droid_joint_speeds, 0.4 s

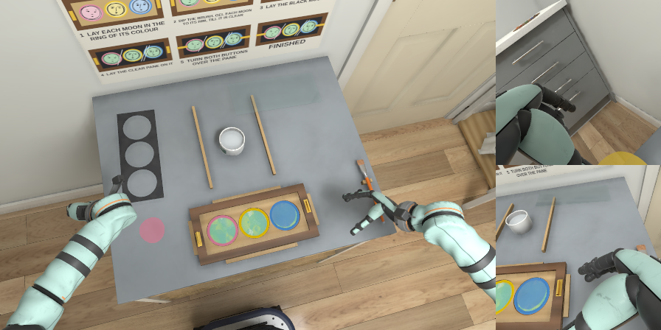R joints -2 67 1 123 96 -66 86, 397 -286 144, -5 77 -63, 88 -27 -39, 81, tips 13 -10 103, 18 89 104, 3 90 105. L joints 56 46 -63 78 63 -110 168, 582 331 29, 26 3 -96, -16 -99 -7, 61, tips 12 10 103, 13 -89 104, 5 -37 62. Torso joints 268. Base. Camera 270 50 980, 33 -14 -93, -24 -97 6

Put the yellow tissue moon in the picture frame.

[0.00, 0.00, 0.00, 0.00, 0.00, 0.00, 0.00, 0.00, 0.000, 0.000, 0.000, 0.000, 0.000, 0.000, 0.000, 0.000, 0.000, -0.11, 0.15, 0.20, 0.09, 0.14, 0.37, -0.12, 0.57, 0.001, -0.044, 0.004, -0.001, 0.042, 0.004, 0.000, 0.000, 0.000, 0.000, 0.000, 0.000, 0.000]
